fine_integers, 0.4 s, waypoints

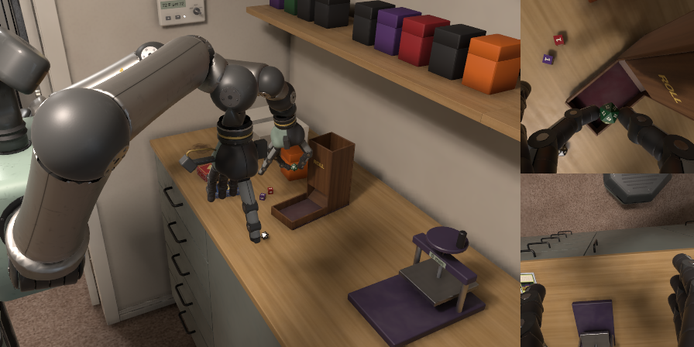R 399 -264 1214, 0 0 -100, 0 100 0, 126, tips 0 -75 145, 23 74 147, 0 74 147, -23 74 147. L 732 113 1039, 24 9 -97, 83 -54 16, 17, tips 0 20 145, 23 -82 143, 0 -15 147, -23 -91 138. Camera 112 -949 1724, 38 78 -50, 90 -44 0
39853,-26370,121415,-27,-31381,5,12610,0,-7533,14508,2303,7366,14673,0,7365,14673,-2303,7365,14673,73250,11254,103920,26976,14826,3999,1733,0,2006,14464,2303,-8216,14302,0,-1498,14652,-2303,-9142,13836

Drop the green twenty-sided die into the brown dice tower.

39827,-26396,121411,-30,-31393,19,12610,0,-7528,14510,2303,7360,14675,0,7360,14675,-2303,7360,14675,75354,11040,110249,29064,8510,6082,277,0,1525,14345,2303,-8179,14321,0,-746,14310,-2303,-9209,13787
